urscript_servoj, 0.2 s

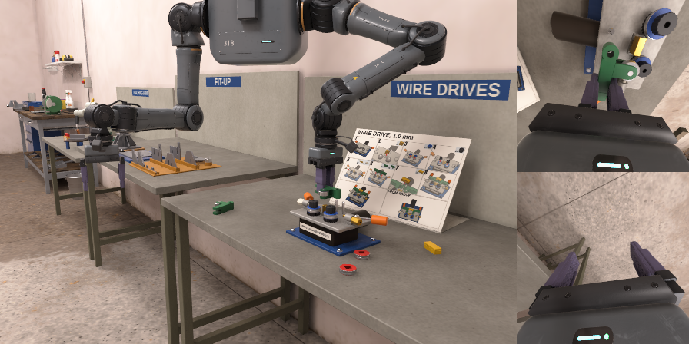R joints -2 0 17 102 10 -98 113, 407 -367 137, 4 1 -100, 65 -76 2, 94. L joints 50 64 -99 123 -57 -37 11, 243 279 131, 1 -1 -100, 79 -61 1, 20. Torso joints 633. Base. Camera 1463 452 442, -93 -29 -21, -29 96 -1
servoj([-0.0356, -0.0058, 0.2885, 1.7752, 0.1756, -1.7081, 1.9665]) # right
rq_move(0) # right
servoj([0.8806, 1.1185, -1.7287, 2.1498, -0.9968, -0.6542, 0.1944]) # left
rq_move(201) # left
set_torso([0.633])
set_base([0.000, 0.000, 0.0000])

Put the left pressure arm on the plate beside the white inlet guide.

servoj([0.8905, 1.1148, -1.7459, 2.1472, -0.9865, -0.6559, 0.1932]) # left
rq_move(255) # left
set_base([0.000, 0.000, 0.0001])
